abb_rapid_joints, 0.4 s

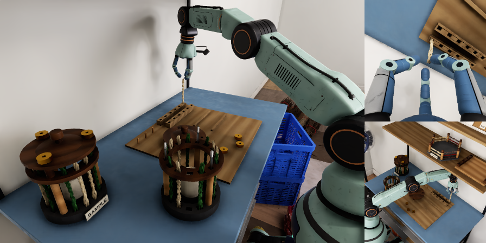R joints 29 48 30 6 84 -119, 601 -321 971, 13 -6 -99, -1 100 -6, 23, tips 0 -19 146, 17 10 146, -17 10 146. Torso joints 154. Base. Camera 103 558 1258, 44 -77 -47, -87 -50 0
MoveAbsJ [29.0,47.5,30.4,6.1,84.2,-118.9], vmax, fine, tool0;
g_MoveTo 22.9;
Set_thumb [0.0,-19.2,146.3];
Set_index [17.3,9.8,146.4];
Set_middle [-16.7,9.7,146.3];
Set_torso [154.3];
Set_base [0.0,0.0,0.0];

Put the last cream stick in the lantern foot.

MoveAbsJ [28.9,46.5,34.6,6.1,81.0,-119.3], vmax, fine, tool0;
g_MoveTo 23.0;
Set_thumb [0.0,-19.3,145.9];
Set_index [17.3,9.9,146.4];
Set_middle [-16.7,9.8,146.2];
